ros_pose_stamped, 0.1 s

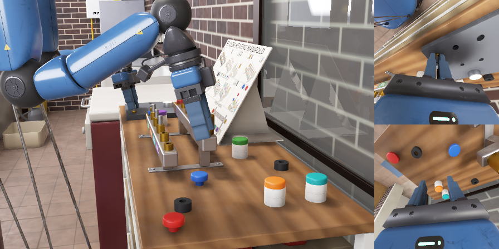R 422 -326 1044, 24 -9 -97, 34 94 0, 52. L 331 407 945, 20 -17 -97, 65 76 0, 10. Base. Camera 245 -1114 1261, 17 95 -25, 98 -19 -2
right_pose: {position: {x: 0.4225, y: -0.3257, z: 1.0441}, orientation: {x: 0.171, y: 0.977, z: -0.022, w: 0.127}}
right_gripper: {position: 0.0517}
left_pose: {position: {x: 0.3312, y: 0.4072, z: 0.9451}, orientation: {x: 0.342, y: 0.930, z: -0.044, w: 0.125}}
left_gripper: {position: 0.0104}
base: {forward: 0.0000, left: 0.0000, turn_left: 0.000}

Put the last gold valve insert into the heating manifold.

right_pose: {position: {x: 0.4226, y: -0.3256, z: 1.0441}, orientation: {x: 0.171, y: 0.977, z: -0.022, w: 0.127}}
left_pose: {position: {x: 0.3312, y: 0.4065, z: 0.9599}, orientation: {x: 0.342, y: 0.930, z: -0.043, w: 0.124}}
left_gripper: {position: 0.0004}
base: {forward: 0.0001, left: 0.0001, turn_left: 0.000}
